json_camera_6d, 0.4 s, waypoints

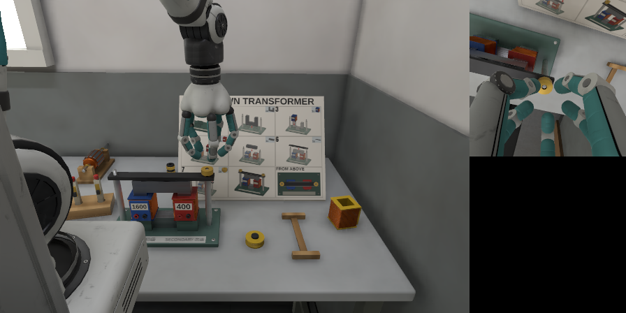R -57 -15 661, 0 89 45, 78 28 -56, 39, tips 0 -28 146, 26 -9 146, 16 22 147, -16 22 147, -26 -9 147. Base. Camera 486, 1 -90 -43
{"arm": {"position": [-0.057, -0.015, 0.661], "rotation": [0.622, -0.352, 0.699, 0.783, 0.279, -0.556], "gripper": 0.039, "thumb": [0.000, -0.028, 0.146], "index": [0.026, -0.009, 0.146], "middle": [0.016, 0.022, 0.147], "ring": [-0.016, 0.022, 0.147], "little": [-0.026, -0.009, 0.147]}, "base": [0.000, 0.000, 0.000]}

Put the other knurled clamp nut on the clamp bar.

{"arm": {"position": [0.003, -0.041, 0.670], "rotation": [0.335, -0.614, 0.714, 0.934, 0.115, -0.339], "gripper": 0.018, "thumb": [0.000, -0.017, 0.143], "index": [0.012, -0.004, 0.140], "middle": [0.006, 0.009, 0.140], "ring": [-0.007, 0.009, 0.140], "little": [-0.012, -0.003, 0.140]}, "base": [0.000, 0.000, 0.000]}
